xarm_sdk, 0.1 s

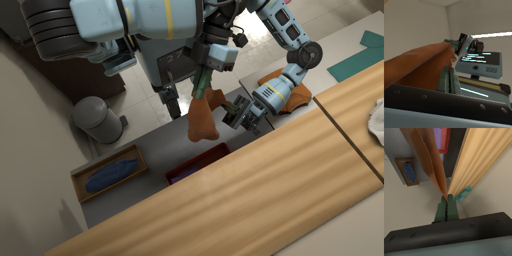R 351 -110 555, 40 -55 -74, 91 35 23, 2. L 336 -7 367, -11 -49 87, -38 83 41, 2. Base. Camera 610 -234 1045, -35 13 -93, 47 88 -6
right.set_servo_cartesian([350.8, -110.5, 554.6, 162.7, 39.5, 100.2])
right.set_gripper_position(15)
left.set_servo_cartesian([336.0, -6.7, 367.0, 25.5, -16.1, 17.1])
left.set_gripper_position(15)
base.move(0.0, 0.0, 0.0)

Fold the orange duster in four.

right.set_servo_cartesian([350.1, -111.6, 552.8, 163.0, 38.3, 99.8])
right.set_gripper_position(23)
left.set_servo_cartesian([335.4, -4.0, 367.1, 24.3, -20.0, 24.2])
left.set_gripper_position(23)
base.move(0.1, 0.0, 0.0)
